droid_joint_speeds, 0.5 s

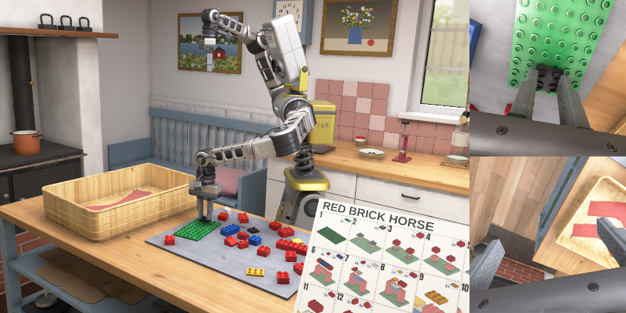R joints 156 4 -131 60 -22 106 -141, 399 -63 536, 0 0 -100, 0 100 0, 110. L joints 71 71 -91 101 80 -73 -89, 404 372 47, 0 0 -100, 86 -51 0, 24. Torso joints 467. Base. Camera 393 1793 618, -6 -97 -24, -100 5 3

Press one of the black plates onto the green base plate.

[0.00, 0.00, 0.00, 0.00, 0.00, 0.00, 0.00, 0.00, -0.09, 0.11, 0.04, -0.08, 0.24, 0.23, -0.27, 0.99, 0.000, 0.000, 0.000, 0.000]
